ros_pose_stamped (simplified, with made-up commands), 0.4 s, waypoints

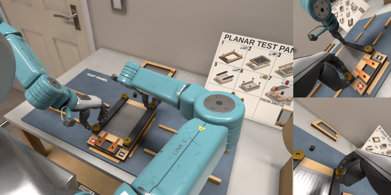R 574 -67 68, 0 0 -100, 95 -30 0, 17, tips 14 30 124, 24 62 125, 6 63 124. L 389 54 86, 0 0 -100, -98 21 0, 31, tips 15 -24 124, 24 -70 125, 6 -70 125. Base. Camera 64 -313 614, 66 35 -67, 47 -88 0
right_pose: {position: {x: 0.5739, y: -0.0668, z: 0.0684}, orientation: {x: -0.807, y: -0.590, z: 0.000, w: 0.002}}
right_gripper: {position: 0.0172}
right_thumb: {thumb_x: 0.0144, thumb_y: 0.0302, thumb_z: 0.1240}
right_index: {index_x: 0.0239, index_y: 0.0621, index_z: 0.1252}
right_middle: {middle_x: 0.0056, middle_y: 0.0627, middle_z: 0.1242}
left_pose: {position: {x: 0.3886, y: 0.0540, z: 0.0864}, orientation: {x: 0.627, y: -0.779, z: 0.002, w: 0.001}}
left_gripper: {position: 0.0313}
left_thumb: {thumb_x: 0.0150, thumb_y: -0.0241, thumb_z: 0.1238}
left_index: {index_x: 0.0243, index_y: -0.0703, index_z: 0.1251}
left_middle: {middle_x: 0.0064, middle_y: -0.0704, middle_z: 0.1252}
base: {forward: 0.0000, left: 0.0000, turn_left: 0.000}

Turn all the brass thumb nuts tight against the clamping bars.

right_pose: {position: {x: 0.5731, y: -0.0661, z: 0.0682}, orientation: {x: -0.971, y: -0.239, z: 0.002, w: -0.002}}
right_gripper: {position: 0.0024}
right_thumb: {thumb_x: 0.0164, thumb_y: 0.0414, thumb_z: 0.1209}
right_index: {index_x: 0.0227, index_y: 0.0566, index_z: 0.1235}
right_middle: {middle_x: 0.0056, middle_y: 0.0587, middle_z: 0.1235}
left_pose: {position: {x: 0.3886, y: 0.0544, z: 0.0699}, orientation: {x: 0.792, y: -0.610, z: -0.002, w: -0.002}}
left_gripper: {position: 0.0315}
left_thumb: {thumb_x: 0.0151, thumb_y: -0.0238, thumb_z: 0.1238}
left_index: {index_x: 0.0242, index_y: -0.0712, index_z: 0.1250}
left_middle: {middle_x: 0.0064, middle_y: -0.0701, middle_z: 0.1246}
base: {forward: -0.0001, left: 0.0000, turn_left: 0.000}
